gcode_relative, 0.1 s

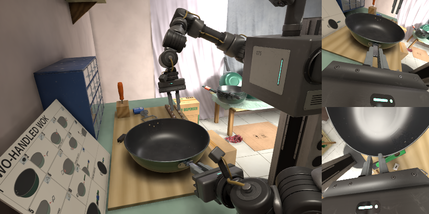R 512 -46 157, -7 24 -97, 93 -32 -15, 18. L 534 302 109, 20 -94 -29, -98 -21 0, 13. Base. Camera 695 733 475, -14 -92 -36, -98 17 -5

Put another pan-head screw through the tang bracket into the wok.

T1 G91 G1 X-2.6 Y-14.7 Z-3.5 A-3.1 B-0.9 C-2.1 S18.2
T2 G91 G1 X0.0 Y0.0 Z0.0 A0.0 B0.0 C0.0 S0.0
